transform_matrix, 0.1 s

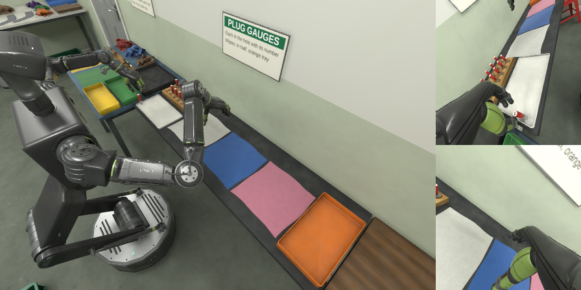R 555 -212 178, 0 0 -100, 100 0 0, 96, tips 15 -12 123, 21 106 124, 4 106 125, -13 107 122, -28 104 102. L 410 334 107, 0 0 -100, -75 66 0, 27, tips 15 -26 124, 24 -67 126, 6 -68 125, -10 -40 66, -22 -39 60. Base. Camera 123 -766 794, 41 51 -75, 77 -64 -1
right matrix: -0.001 1.000 -0.002 0.555 1.000 0.001 -0.001 -0.212 -0.001 -0.002 -1.000 0.178; gripper: 0.096; thumb: 0.015 -0.012 0.123; index: 0.021 0.106 0.124; middle: 0.004 0.106 0.125; ring: -0.013 0.107 0.122; little: -0.028 0.104 0.102
left matrix: -0.659 -0.752 0.001 0.410 -0.752 0.659 0.004 0.334 -0.004 0.001 -1.000 0.107; gripper: 0.027; thumb: 0.015 -0.026 0.124; index: 0.024 -0.067 0.126; middle: 0.006 -0.068 0.125; ring: -0.010 -0.040 0.066; little: -0.022 -0.039 0.060
base: 0.000 0.000 0.000

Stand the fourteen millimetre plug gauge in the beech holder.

right matrix: -0.001 1.000 -0.001 0.555 1.000 0.001 0.000 -0.212 0.000 -0.001 -1.000 0.178
left matrix: -0.660 -0.752 0.001 0.410 -0.752 0.660 0.004 0.334 -0.004 0.002 -1.000 0.098; middle: 0.006 -0.069 0.126; little: -0.021 -0.039 0.060
